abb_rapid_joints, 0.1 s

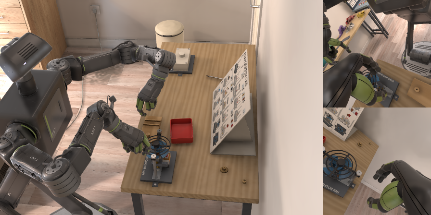R joints 109 35 -93 125 70 -87 90, 428 -74 1080, 0 1 -100, 100 2 0, 45, tips 15 17 124, 23 77 125, 7 77 125, -10 40 66, -21 39 60. L joints 83 42 -64 89 121 -100 -68, 427 157 1082, 0 0 -100, 55 83 0, 45, tips 15 -17 124, 23 -77 125, 7 -77 126, -10 -40 66, -22 -39 59. Torso joints 435. Base. Camera 781 -1083 2193, -18 74 -65, 98 18 -7
T_ROB_R: MoveAbsJ [108.7,35.2,-92.5,124.9,70.0,-87.1,89.9], vmax, fine, tool0;
T_ROB_R: g_MoveTo 44.7;
T_ROB_R: Set_thumb [14.6,16.9,124.5];
T_ROB_R: Set_index [23.4,76.7,125.2];
T_ROB_R: Set_middle [6.8,76.6,124.9];
T_ROB_R: Set_ring [-10.1,40.2,65.8];
T_ROB_R: Set_little [-21.2,39.0,59.6];
T_ROB_L: MoveAbsJ [83.4,41.6,-64.2,89.3,121.1,-99.9,-67.8], vmax, fine, tool0;
T_ROB_L: g_MoveTo 44.9;
T_ROB_L: Set_thumb [14.9,-16.8,124.1];
T_ROB_L: Set_index [23.5,-76.7,125.3];
T_ROB_L: Set_middle [6.6,-76.6,125.7];
T_ROB_L: Set_ring [-10.0,-40.2,65.9];
T_ROB_L: Set_little [-21.5,-38.8,59.4];
Set_torso [435.4];
Set_base [0.0,0.0,0.0];

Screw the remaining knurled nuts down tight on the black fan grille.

Stop;
